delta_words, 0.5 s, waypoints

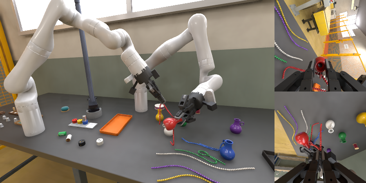R 93 188 532, 56 82 -12, 14 5 99, 4. L 164 252 469, -70 30 -65, -34 -94 -7, 24. Camera 397, -1 28 96, 100 5 0

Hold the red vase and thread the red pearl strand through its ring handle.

R left 8 down 76 away 12 tipaway 0 close 4 L right 0 tipaway 0 close 23
